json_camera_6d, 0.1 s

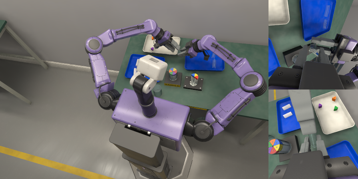R 286 -223 1342, -52 12 84, 38 -86 36, 21. L 247 -247 1323, 76 51 41, 53 -13 -83, 34. Base. Camera 1257, -17 -44 -88
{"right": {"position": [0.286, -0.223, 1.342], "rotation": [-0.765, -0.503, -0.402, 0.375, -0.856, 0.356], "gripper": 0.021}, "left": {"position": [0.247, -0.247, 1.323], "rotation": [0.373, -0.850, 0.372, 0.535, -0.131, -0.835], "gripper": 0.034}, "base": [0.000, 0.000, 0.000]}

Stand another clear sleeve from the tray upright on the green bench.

{"right": {"position": [0.287, -0.223, 1.342], "rotation": [-0.766, -0.501, -0.401, 0.374, -0.856, 0.356], "gripper": 0.016}, "left": {"position": [0.251, -0.244, 1.325], "rotation": [0.370, -0.852, 0.371, 0.534, -0.132, -0.835], "gripper": 0.034}, "base": [0.000, 0.000, 0.000]}
